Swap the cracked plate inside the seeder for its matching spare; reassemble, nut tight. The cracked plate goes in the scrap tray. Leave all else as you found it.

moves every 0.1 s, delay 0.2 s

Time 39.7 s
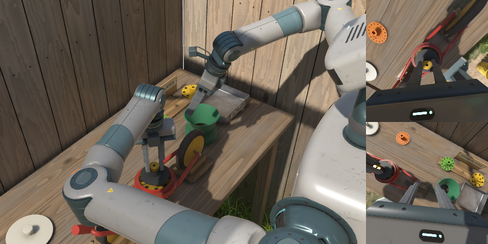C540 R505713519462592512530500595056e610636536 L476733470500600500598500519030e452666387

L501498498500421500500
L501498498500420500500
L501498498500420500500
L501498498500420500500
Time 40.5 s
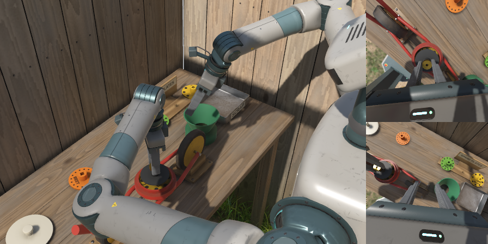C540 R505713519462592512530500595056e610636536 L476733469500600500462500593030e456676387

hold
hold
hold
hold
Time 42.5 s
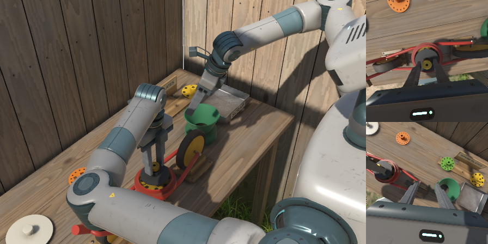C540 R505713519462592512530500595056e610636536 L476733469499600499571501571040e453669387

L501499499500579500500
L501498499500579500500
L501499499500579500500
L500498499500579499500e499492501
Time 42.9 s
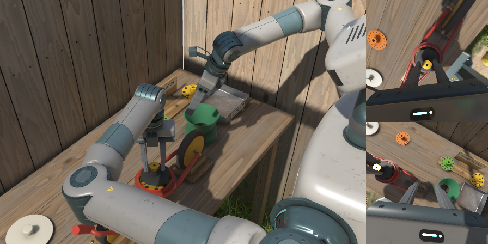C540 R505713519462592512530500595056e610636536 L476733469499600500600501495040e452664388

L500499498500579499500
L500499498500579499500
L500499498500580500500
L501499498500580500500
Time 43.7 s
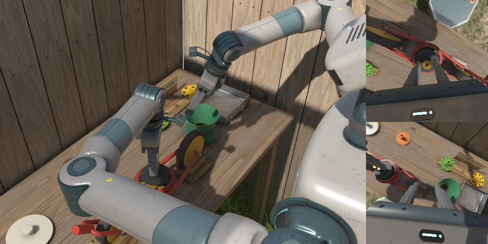C540 R505713519462592512530500595056e610636536 L476733469500600500496500400040e451658388

L501499498500579500500
L500499498500575500500
L500499498500556500500
L500499498500534500460
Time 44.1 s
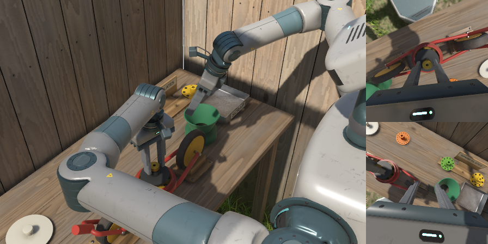C540 R505713519462592512530500595056e610636536 L476733470500600500424500435040e451655388

L501499498500515500500
L501499499500504500500
L501499499500496500500
L501499499500488500500
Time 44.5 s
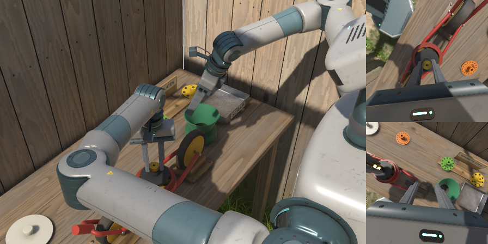C540 R505713519462592512530500595056e610636536 L476733469500600500401500489031e450654388

L501499499500468500500
L501499499500449500500
L501499499500433500500
L501499499500425500500
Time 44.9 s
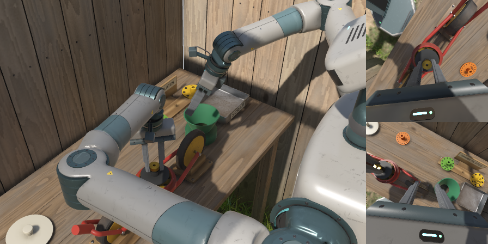C540 R505713519462592512530500595056e610636536 L476733469500600500402500479031e450654389

L501499499500422500500e502511499
L500499499500421500500
L500499498500421500500
L500499498500421500500
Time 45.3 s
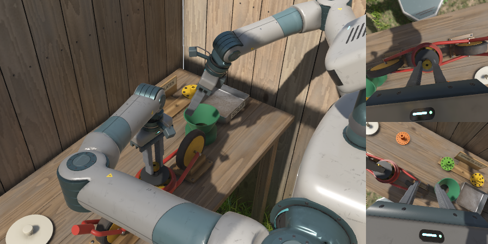C540 R505713519462592512530500595056e610636536 L476733469500600500441500419031e451656388

L500499498500421500500
L500499498500421500500
L500499498500420500500
L501499498500420500500
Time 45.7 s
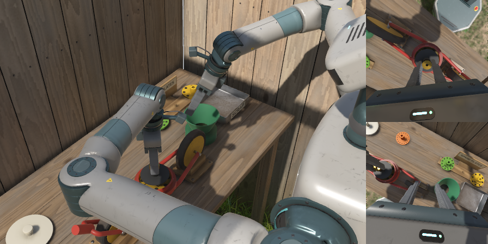C540 R505713519462592512530500595056e610636536 L476733469500600500520500402031e451659388

L501499498500420500500
L501499498500421500500e505515502
L501499498500421500500
L501499498500421500500
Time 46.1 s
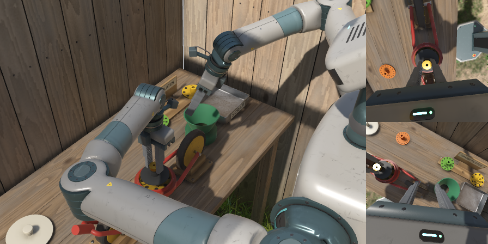C540 R505713519462592512530500595056e610636536 L476733470500600500586500449031e451662387

L501498498500421500500
L501498498500421500500
L501498498500421500500
L501498498500420500500
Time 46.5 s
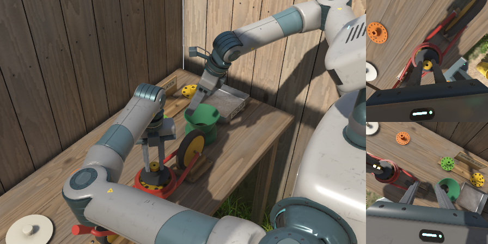C540 R505713519462592512530500595056e610636536 L476733470500600500596500529031e452666387

L501498498500420500500
L501498498500420500500
L501498498500421500500e510521502
L501498498500421500500
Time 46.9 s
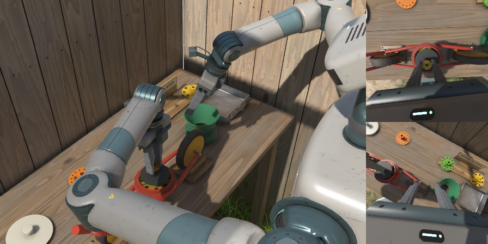C540 R505713519462592512530500595056e610636536 L476733469500600500552500585031e454670387

L501498498500421500500
L501498498500424500500
L501498498500444500500
L501498498500466500500
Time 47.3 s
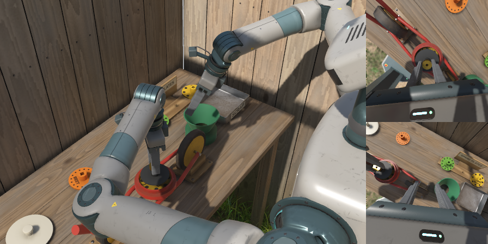C540 R505713519462592512530500595056e610636536 L476733469500600500462500593031e456676387

hold
hold
hold
hold
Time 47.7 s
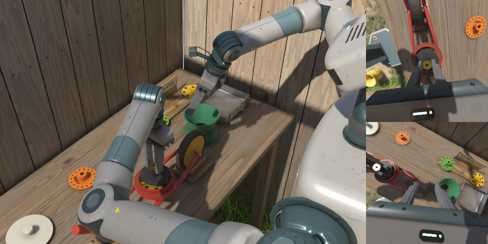C540 R505713519462592512530500595056e610636536 L476732469500600500423500564031e458680387

L501499499500501500510
L501499499500502500509
L500499499500506500500
L500499498500512500500
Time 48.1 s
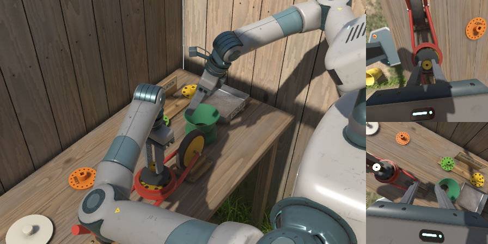C540 R505713519462592512530500595056e610636536 L476732469500600500423500563041e458680387

L500499498500531500500
L500499498500551500500
L500499498500567500500
L500499499500575500500
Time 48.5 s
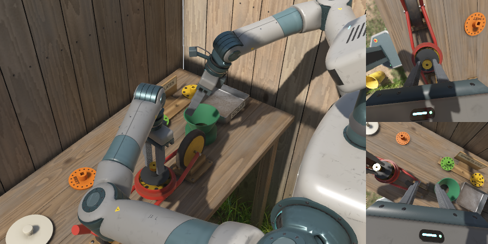C540 R505713519462592512530500595056e610636536 L476732469500600499431500572040e458679387

L500498499500577500500
L500498499500578500500
L501499498500579499500
L500499498500579499500
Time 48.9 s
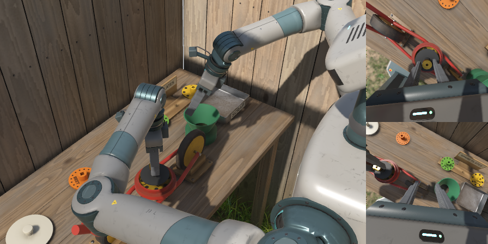C540 R505713519462592512530500595056e610636536 L476733469500600499486501599040e455673387

L500499498500579499500
L500499498500579500500
L500499499500579500500
L501499499500579500500
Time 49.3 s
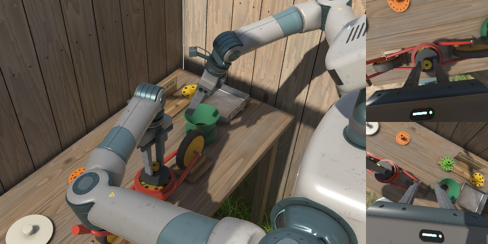C540 R505713519462592512530500595056e610636536 L476732469500600499571501571040e453668387

L501498499500579500500
L501499498500579499500
L500498498500580499500
L500499498500580499500
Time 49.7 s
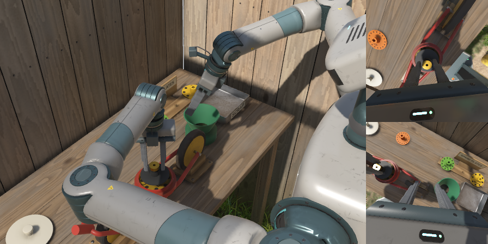C540 R505713519462592512530500595056e610636536 L476733470499600500600501496040e452663388

L500499498500579500500
L501499499500579500500
L501499499500579500500
L501499499500579500500e501496503
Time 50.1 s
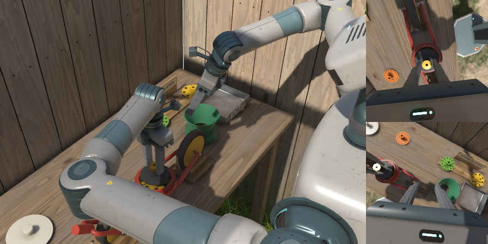C540 R505713519462592512530500595056e610636536 L476732469500600500564500423040e451660388

L500499499500579500500
L500498498500579500500
L500498498500579500500
L501498498500580500500
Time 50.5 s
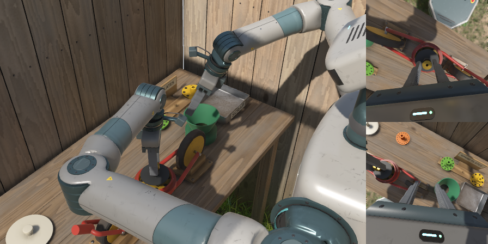C540 R505713519462592512530500595056e610636536 L476733470500600500486500401040e451657388

L501499498500580500500
L501499498500576500500
L500499499500556500500
L500499499500533500460
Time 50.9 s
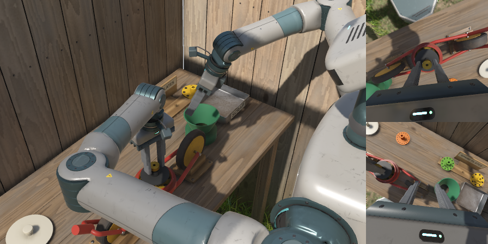C540 R505713519462592512530500595056e610636536 L476732469500600500417500444040e450655388

hold
L501499499500504500500
L501499499500496500500
L501499499500492500500
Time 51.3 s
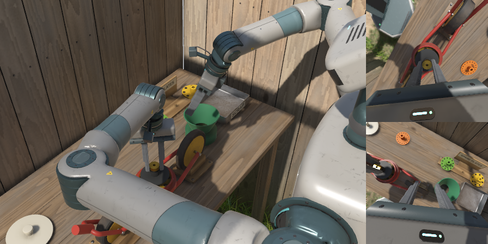C540 R505713519462592512530500595056e610636536 L476732469500600500401500488031e450654388

L501498499500492500500
L501497498500491500500
L501496499500474500500
L501496499500454500500
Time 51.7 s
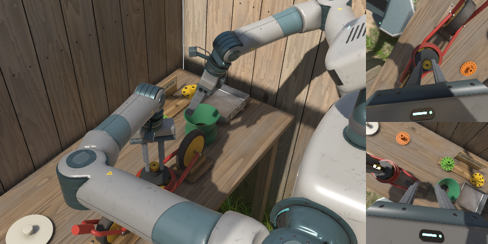C540 R505713519462592512530500595056e610636536 L476732469500600500401500484031e450654388

L501496499500436500500
L501496499500427500500
L501496499500424500500
L501496499500423500500
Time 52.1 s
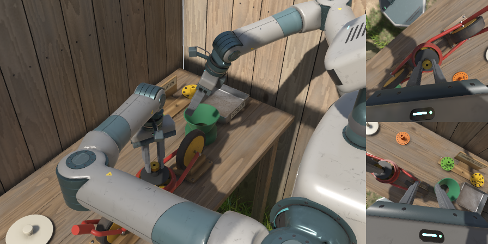C540 R505713519462592512530500595056e610636536 L476732469500600500414500449031e450655388

L500496499500422500500
L500496498500422500500
L500496498500422500500e503512501
L500496498500422500500e503511501
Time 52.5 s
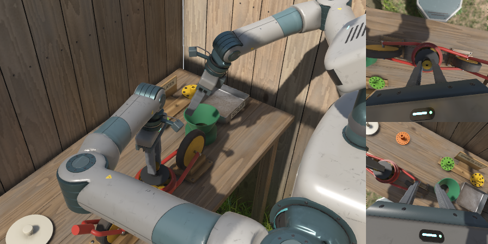C540 R505713519462592512530500595056e610636536 L476732469500600500477500403031e451656388

L500496498500422500500e503511501
L501496498500422500500e503510501
L501496498500422500500
L501496498500422500500
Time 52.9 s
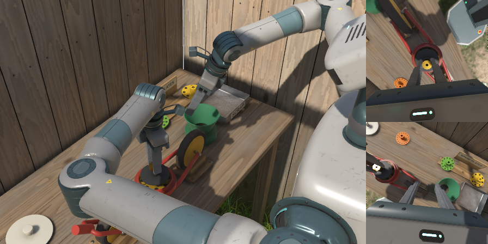C540 R505713519462592512530500595056e610636536 L476732470500600500555500417031e451660388

L501496498500422500500
L501496498500422500500
L501496498500422500500
L501495498500422500500
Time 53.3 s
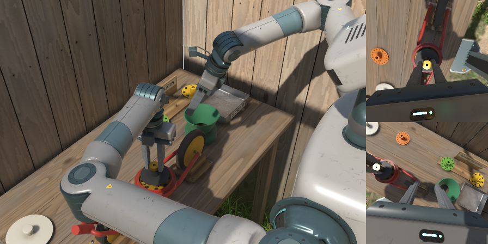C540 R505713519462592512530500595056e610636536 L476732470500600500599500483031e452663387

L501495498500422500500
L501494498500422500500
L501494498500422500500e506514501
L501493498500421500500e507515502
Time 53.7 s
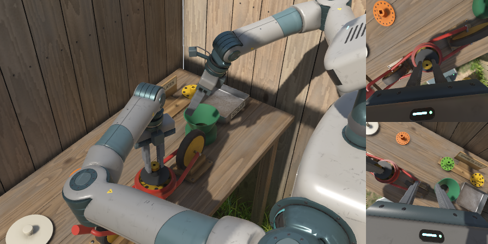C540 R505713519462592512530500595056e610636536 L476732470500600500585500552031e452666387

L501493498500421500500e508516503
L501493498500422500500
L501492498500422500500
L501492498500426500500
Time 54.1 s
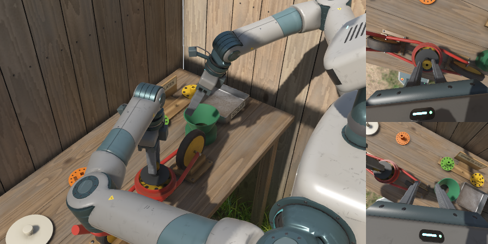C540 R505713519462592512530500595056e610636536 L476732469500600500510500600031e454671387

L501499498499445500500
L500501499499467500500
L500500499500485500500
hold
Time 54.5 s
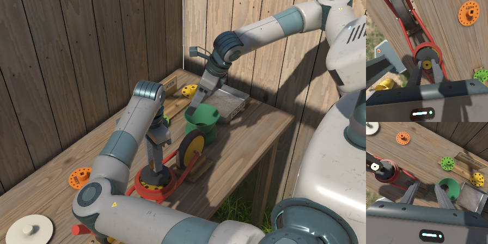C540 R505713519462592512530500595056e610636536 L476730469500600500438500578031e456675387

hold
hold
hold
R495501486e487498501 L496489496501500501500
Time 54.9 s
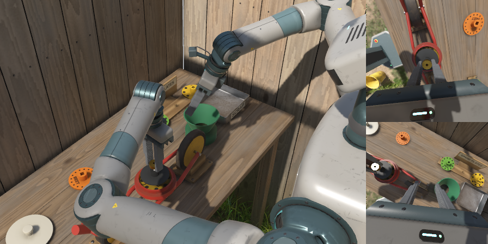C540 R505713519462592512530500595056e610636536 L476730469500600500428500569031e456676387

R488503473e476497502 L491479492503500503500
R481506456e460499502 L478470483506500506500
R476508445e448503500 L467467473508500508500
R473509438e440506498 L455467464510500509500
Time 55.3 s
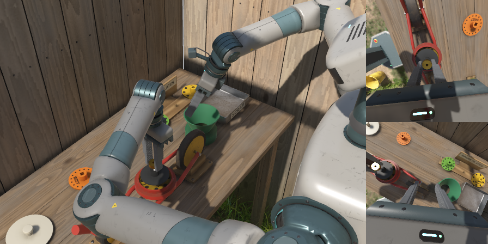C540 R504713517462592512530500595056e608636536 L475728469499600501428499569031e456675386

R472509436e435507495 L450469460511500510500
R472509435e432507492 L446470458511500511500
R472509436e431509488 L446472457512500511500e480492459
R473510435e429511484 L446473456512500511500e475491433
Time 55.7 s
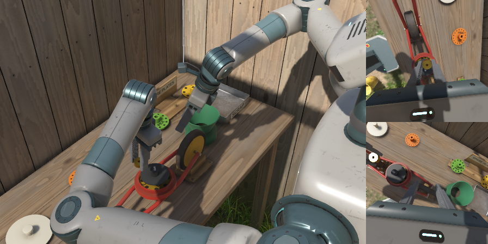C540 R496716500462592512530500595056e591637536 L463719460490599510429486569031e446671373

R472510436e429511480 L446475456512500511500
R474508441 L449477458511500510500
R478507449 L456481463510500509500
R486504465 L470486474
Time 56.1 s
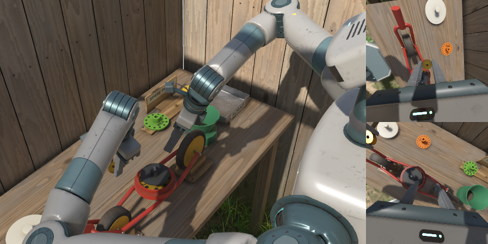C540 R487720481462592512530500595056e570639532 L447711448479595522431469566031e438669354

R493502481 L484492485
L495496495501500502500
hold
L501498500
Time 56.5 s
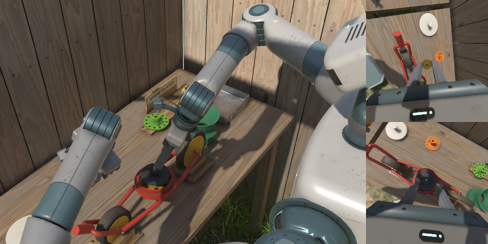C540 R481722468462592512530500595056e556642527 L435706438472591530434459563031e435668339

hold
R500500499
R497508500
R493518502
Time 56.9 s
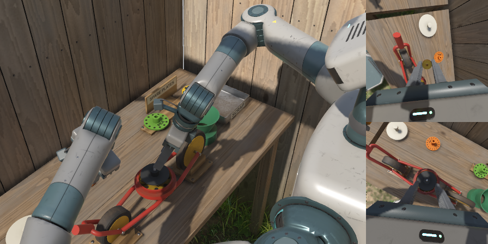C540 R481722468462592512530500595056e556642526 L435706439471591530434458563031e435668338

R490527503
R488531503500500501500e494520495
R489528503
R491523502
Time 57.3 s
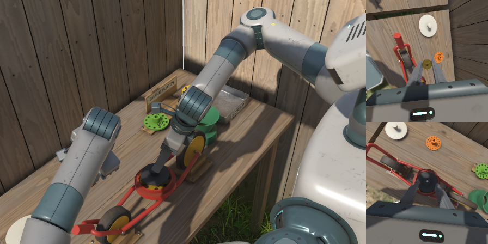C540 R479726468462592512530500595056e555645526 L435706438471591530434458563031e435668338

R493519501
R494515501
R497510501
hold
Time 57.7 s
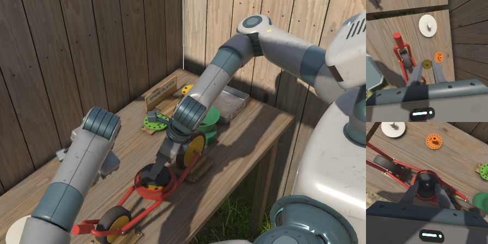C540 R476734469462592512530500595056e553650525 L435706438471591530434458563031e435667338

hold
hold
R501499499500500500460
R500499499500500500460
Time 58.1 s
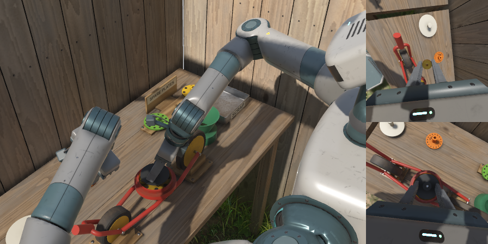C540 R475737470462592512530500595056e553652524 L435706438471591530434458563031e435667338

R500499499500500500460
R500499499500500500474
hold
hold
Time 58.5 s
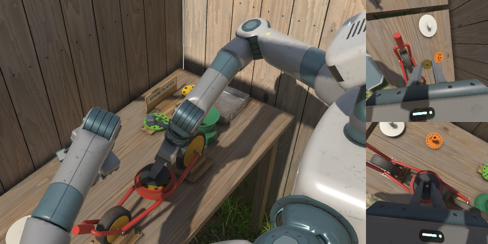C540 R475737470462592512530500595025e553652524 L435706438471591530434458563031e435667338

R501488499
R501477499
R500466500e499477502
R499462502
R494463508500501500500
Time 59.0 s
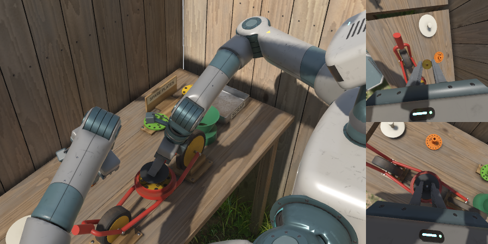C540 R475733470462592512530500595025e553651524 L435706438471591530434458563031e435667338

R487467515500502500500
R477480526500503500500
R467493537501504500500e497493499
R460509546501504500500e494501497
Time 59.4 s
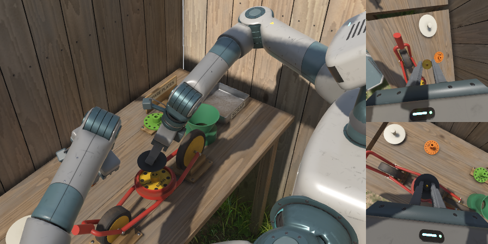C540 R473723472462592512531500595025e554643525 L435706438471591530434458563031e435667338

R456520550501504501500
R456529551500504501500
R457536551500505501500
R459541549500505501500
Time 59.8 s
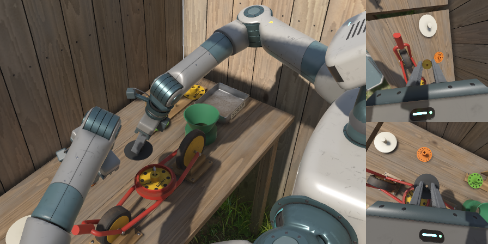C540 R460725486463592514535500594025e552642525 L435706438471591530434458563031e435667338

R460545547501505501500e478528484
R462550544501505501500e474531480
R465554541501505501500e473534477
R471559535501505501500e474539475
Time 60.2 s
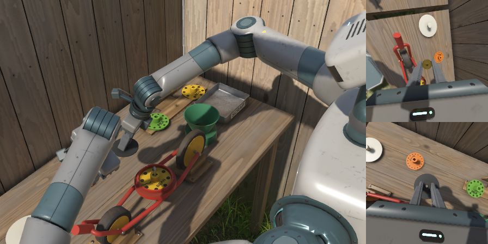C540 R447738501464592515540500592025e548649522 L435706438471591530434458563031e435667338

R477561528501504501500e476542473
R485558518501503501500e481539475
R492550510
R498538504
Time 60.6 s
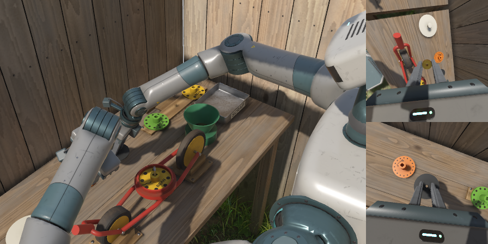C540 R438756512465592517544500590025e541659515 L435706438471591530434458563031e435667338

R501527501
hold
R502507499
hold
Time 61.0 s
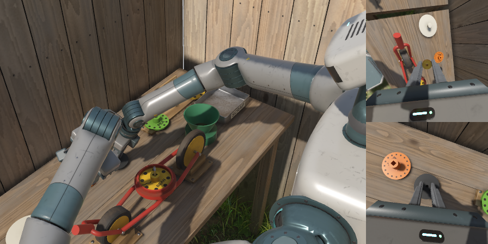C540 R436768514464592518545500589025e538668510 L435706438471591530434458563031e435667338

hold
hold
R501499499500500500525
hold
hold
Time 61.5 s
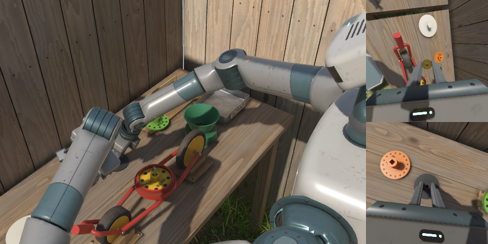C540 R437769513464592518545500589025e537669510 L435706438471591530434458563031e435667338

hold
R503493498
R508482496
R514469491
R521458484500499500500
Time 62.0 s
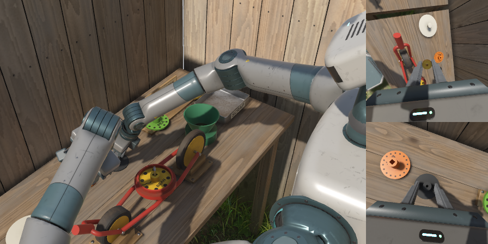C540 R437769513464592518545500589050e537669510 L435706438471591530434458563031e435667338

R527453476500497500500
R532450469500496500500
R535451464500496500503e520469520
R538452461500496499500
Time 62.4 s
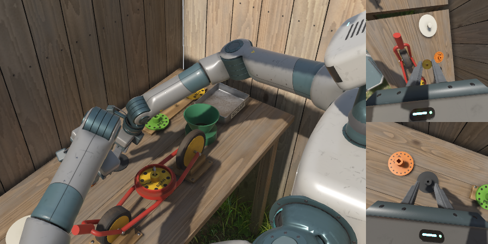C540 R441759510464591518544500590050e542663516 L435706438471591530434458563031e435667338

R539453459500496499500
R541455457500496499500
R542457456499495499500
R542458456499495499500e513478509
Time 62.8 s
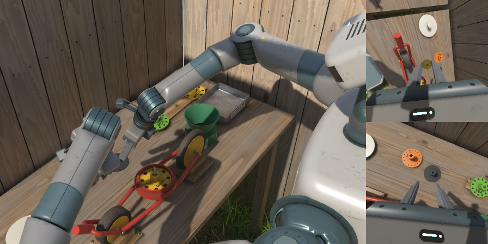C540 R452744499463591517541500591053e549653522 L435706438471591530434458563031e435667338

R543461454499495499503e510478507
R544463453500496500500
R544471453500496500500
R541480456500496499500
